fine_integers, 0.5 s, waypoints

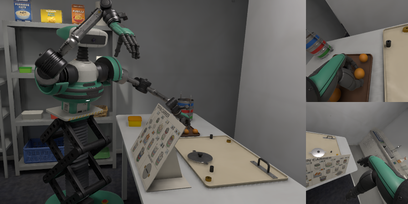R 494 -137 1275, 0 0 -100, 100 0 0, 96, tips 15 -12 123, 21 106 124, 4 106 125, -13 107 122, -28 104 102. L 494 471 782, 17 -2 -99, -12 -99 0, 23, tips 15 -21 125, 15 -73 125, 7 -44 74, -10 -40 66, -21 -39 60. Base. Camera 1206 -971 1312, -55 81 -21, 82 57 3
49448,-13654,127478,-22229,-22196,4,9600,1496,-1204,12306,2111,10564,12424,395,10633,12533,-1254,10668,12163,-2814,10436,10223,49430,47149,78179,31183,-1914,2642,2265,1503,-2062,12474,1512,-7298,12531,657,-4357,7409,-985,-4021,6589,-2134,-3913,5962,0,0,0

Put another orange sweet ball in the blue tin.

49449,-13643,127478,-22229,-22198,4,9600,1492,-1200,12307,2112,10562,12425,393,10631,12533,-1256,10666,12164,-2815,10434,10224,49418,47186,78103,31191,-1910,2644,409,1503,-2841,12398,1582,-6529,12458,660,-4357,7109,-985,-4021,6289,-2134,-3913,5662,-2,0,-1
